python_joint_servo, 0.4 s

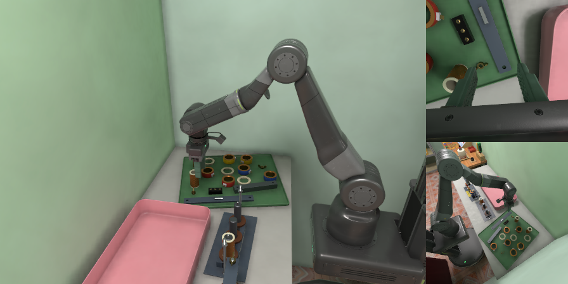R joints 5 41 78 0 62 -4, 588 -107 155, -1 0 -100, 2 100 0, 52. Torso joints 431. Base. Camera 313 817 795, 21 -86 -48, -97 -22 -3
arm.servo_j([0.081, 0.712, 1.356, 0.004, 1.081, -0.066])
arm.gripper.move(0.052)
torso.move(0.431)
base.move(0.000, 0.000, 0.000)

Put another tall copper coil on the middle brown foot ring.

arm.servo_j([0.210, 0.878, 1.135, -0.001, 1.132, -0.193])
